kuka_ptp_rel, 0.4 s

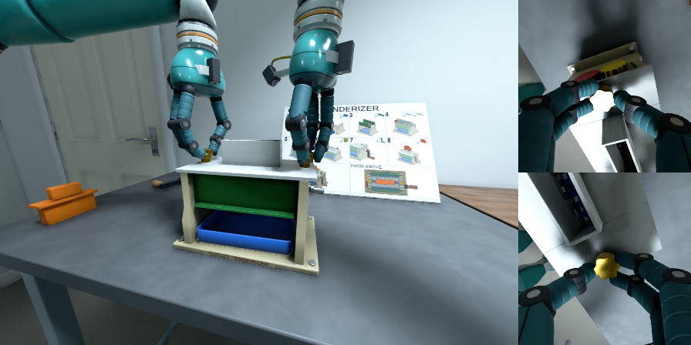R joints 118 20 -81 71 107 -88 83, 450 108 154, -1 0 -100, 99 -13 -1, 15, tips 0 -16 145, 12 19 146, -12 12 146. L joints 81 80 -49 115 -80 101 48, 412 280 155, 0 1 -100, 99 -13 0, 16, tips 0 17 145, 12 -14 146, -12 -17 146. Torso joints 467. Base. Head 29 14. Camera 189 45 186, 85 47 -24, 49 -87 0

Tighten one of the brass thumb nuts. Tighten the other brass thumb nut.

R: PTP_REL {A1 0.79, A2 0.15, A3 -1.29, A4 0.22, A5 1.32, A6 1.06, A7 27.99}
R: GRIP(1.5)
R: SET_thumb({thumb_x 0.0, thumb_y -15.9, thumb_z 6.9})
R: SET_index({index_x 0.0, index_y 13.0, index_z 5.0})
R: SET_middle({middle_x 0.0, middle_y 6.2, middle_z 3.1})
L: PTP_REL {A1 -1.08, A2 -0.91, A3 1.62, A4 -0.14, A5 -0.58, A6 1.01, A7 -27.39}
L: GRIP(2.0)
L: SET_thumb({thumb_x 0.0, thumb_y 14.3, thumb_z 5.0})
L: SET_index({index_x 0.0, index_y -7.6, index_z 4.0})
L: SET_middle({middle_x 0.0, middle_y -11.8, middle_z 5.0})
